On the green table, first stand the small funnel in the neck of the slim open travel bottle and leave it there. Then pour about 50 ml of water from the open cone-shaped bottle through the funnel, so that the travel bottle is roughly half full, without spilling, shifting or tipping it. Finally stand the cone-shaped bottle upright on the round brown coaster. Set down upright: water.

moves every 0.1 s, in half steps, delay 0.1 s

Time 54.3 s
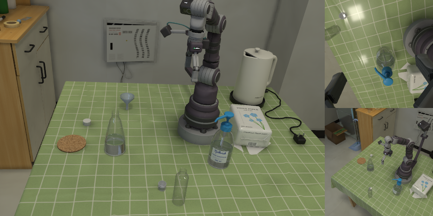C530 R529588448500600500490500599092e549560488

hold
R495502504
R488506512
R471516529
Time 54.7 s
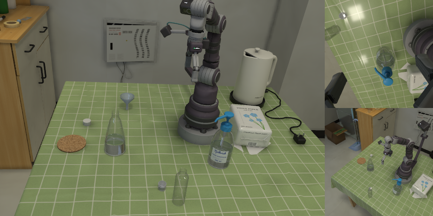C530 R529589449500600500490500599092e549560488

R453526546500498500500
R433536564
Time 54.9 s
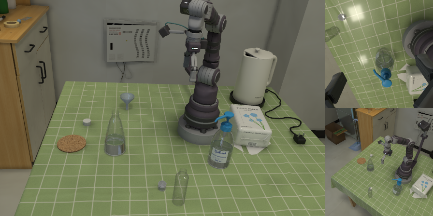C530 R526590451500600500490500599092e550560490

R421542577500496500500
R420544579
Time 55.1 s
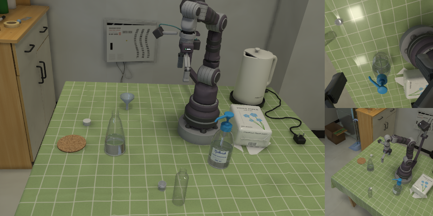C530 R521593456500600500489500599092e551559492

R425540577501496502500
R433538569
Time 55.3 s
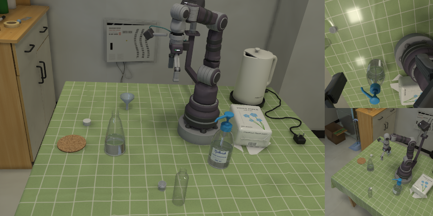C530 R514597463500600499488501599092e550559493

R441534563
R447530556499498503500
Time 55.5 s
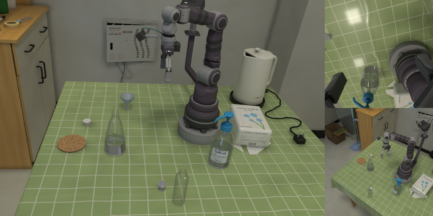C530 R509600469500600500487500599092e550559493

R452526553
R453526555500498504500
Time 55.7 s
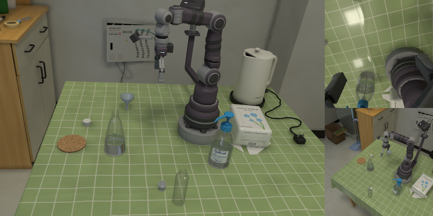C530 R505603474499600499486501599092e548560492

R446534569500498504500
R438546584501498506500
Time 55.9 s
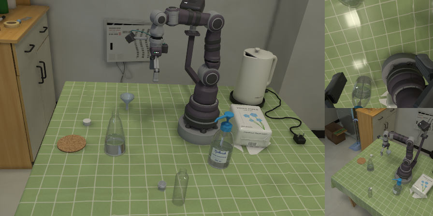C530 R501605479498600499486501599092e547560492

R433554597500498509500
R435558603501496511500
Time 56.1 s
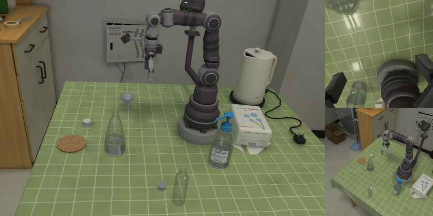C530 R495609486497600498485501599092e543560493

R442560607500496513500
R450562610499496516500
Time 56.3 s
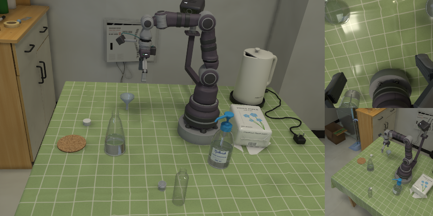C530 R490614494494600498484501599092e539561495

R459566612498498519500
R471568613498498523500
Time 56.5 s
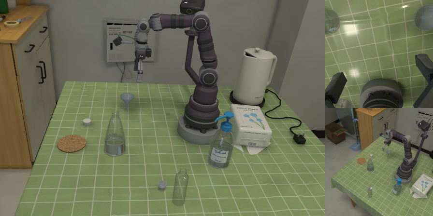C530 R486619504490599497483501598092e536562497

R482572612497498526500
R489576609497498526500
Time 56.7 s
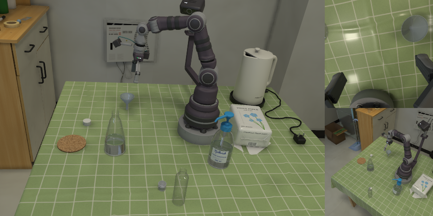C530 R484625513484599496482501598092e534564500

R489580591498500523500
R488580569498500519500e469532552
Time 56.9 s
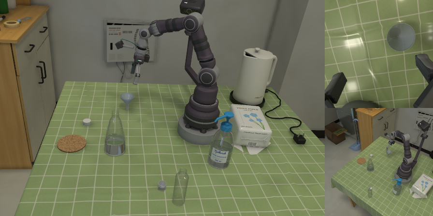C530 R483631522477597495481501598092e531566505

R487568543500500513500
R489550523
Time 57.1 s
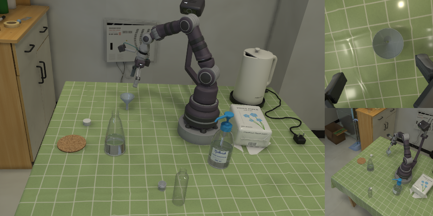C530 R482638527472596494481501598092e528569509

R493528508
hold
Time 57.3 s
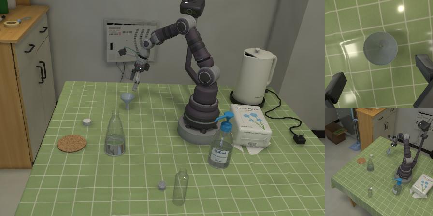C530 R482642529470595494481500598092e527570510

hold
hold
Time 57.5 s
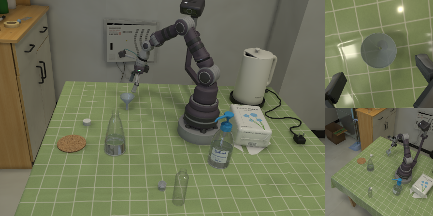C530 R481643529470595494481500598092e527570510

R500502500500500500492
R497508499
R493518499
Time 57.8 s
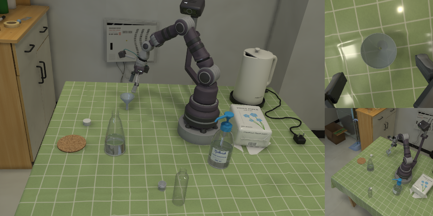C530 R481643529470595494481500598092e527570510

R488532497
R485546496
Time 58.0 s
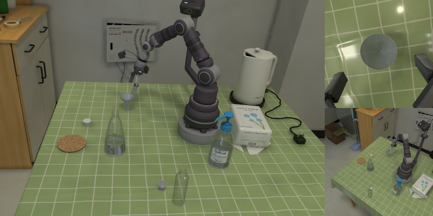C530 R481645529470595494481500598085e525571511

R483550497
R483550497
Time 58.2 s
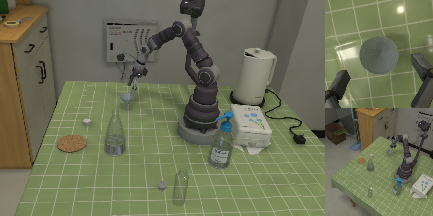C530 R479649529470595494481500598084e523574512

R486542498
R490532498
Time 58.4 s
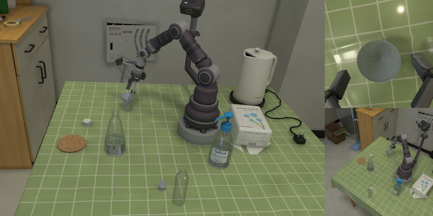C530 R478653529470595494481500598084e521576513

R495518498
hold
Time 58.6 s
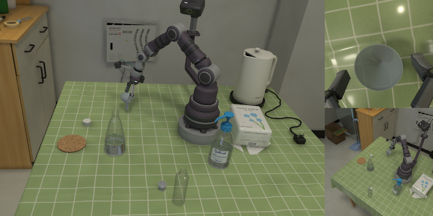C530 R477656529470595494481500598084e520578513

hold
R500500500500500500474
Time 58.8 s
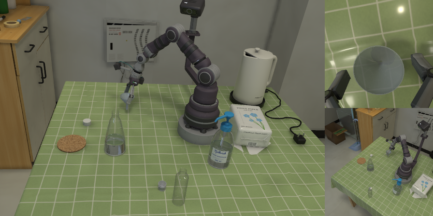C530 R477656528470595494481500598084e520578513

hold
hold
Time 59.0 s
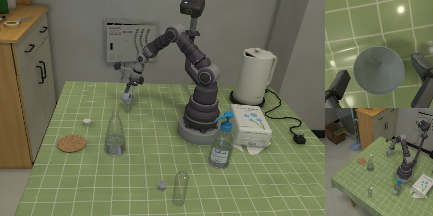C530 R477656528470595494481500598084e520578513

hold
hold
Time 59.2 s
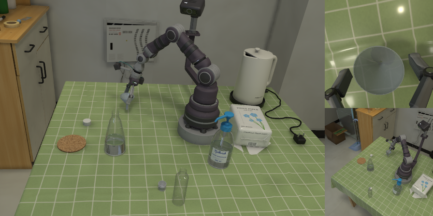C530 R477656528470595494481500598071e520578513

hold
hold
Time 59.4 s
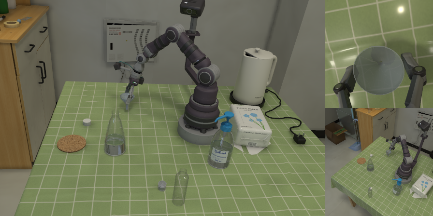C530 R477656528470595494481500598061e520578513

R500502500500500500496
hold
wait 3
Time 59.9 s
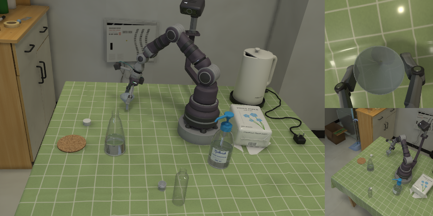C530 R477656528470595494481500598060e520578513

hold
hold
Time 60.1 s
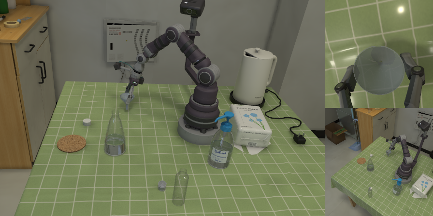C530 R477656528470595494481500598060e520578513

hold
R500488500
R499474498
R503444492500496500500
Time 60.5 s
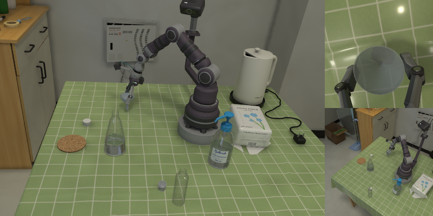C530 R477655529470595494481500598060e520577513

R507420481500492500500
R515402462500484500500
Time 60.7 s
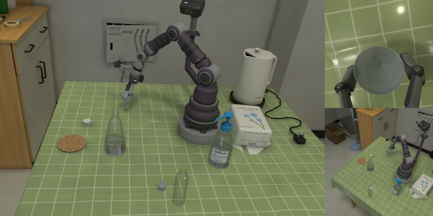C530 R477651528470595494480500598060e523574511

R525400440500476500500
R535414415500466500500
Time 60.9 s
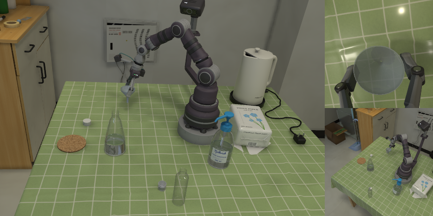C530 R478642525470595493476499597060e527569508

R543434398499460498500
R548456385497456499500
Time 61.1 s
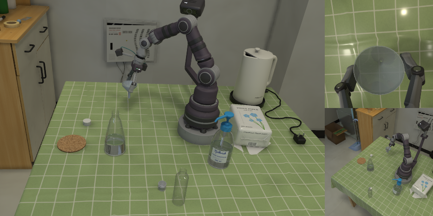C530 R481635517470595490467499594060e533565503

R551472381497452499500
R552482379499452498500
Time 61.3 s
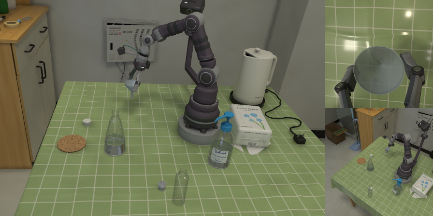C530 R485631508472595486455500589060e538562499

R552486379499450498500
R552486379499452498500
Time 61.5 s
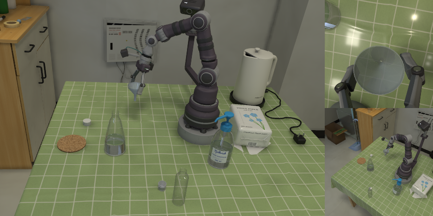C530 R489630498474595483443500582060e542561497

R552486379500450500500
R552486379500452500500
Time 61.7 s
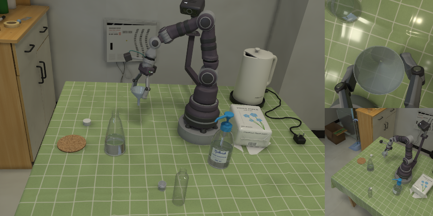C530 R493629488477595480433500574060e545560494

R552486379498450501500
R552486379497452499500
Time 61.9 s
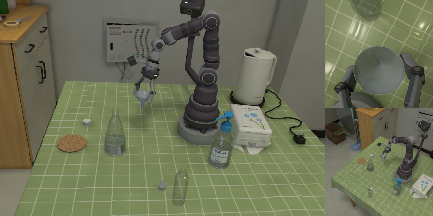C530 R497627478480595477423499564060e548560493

R552486379497452499500
R552484379499452498500
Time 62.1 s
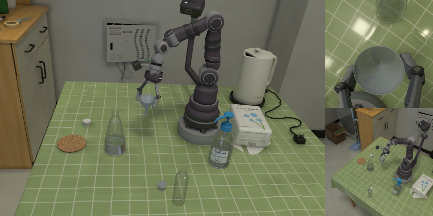C530 R500626468483595474415499553060e549560492

R553484378499450498500
R553484378499450498500
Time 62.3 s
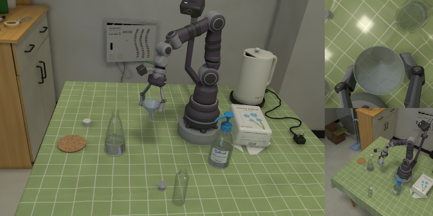C530 R504625458487595472409500541060e548560491

R553486378497450499500
R552486379498452501500
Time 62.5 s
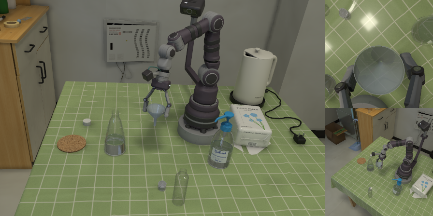C530 R509624447492595471404500527060e545560489

R552484379498452501500
R551484377498452501500
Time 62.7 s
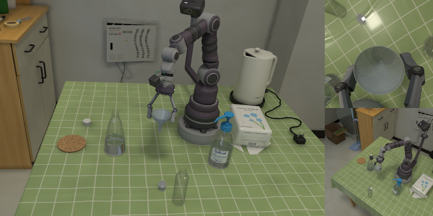C530 R512622437496595470401500514060e541561486

R551484377497452499500
R553486376497452499500
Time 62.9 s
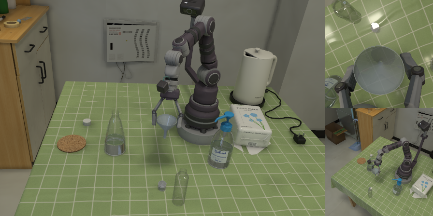C530 R516621427499595470400499500060e537564481

R552488379499452498500
R548496389499456498500
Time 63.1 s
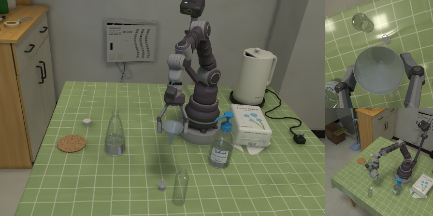C530 R520620417504595470401500486060e535567473

R542506405499462498500
R530518433498474501500
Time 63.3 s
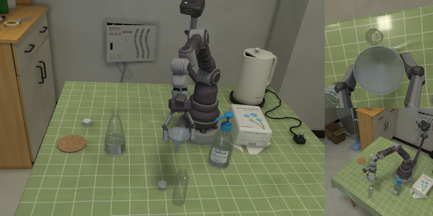C530 R524619408509595471404501474060e535573465

R519526460498484501500
R509522481
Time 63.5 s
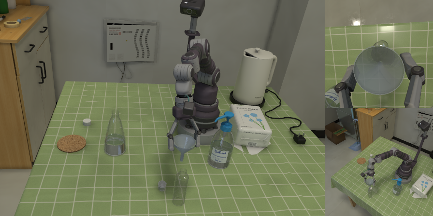C530 R526621403511595471406500467060e536576461

hold
hold
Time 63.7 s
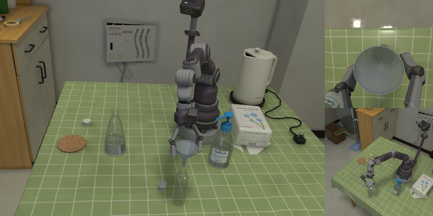C530 R527622401511595471406500465060e536577460

hold
hold
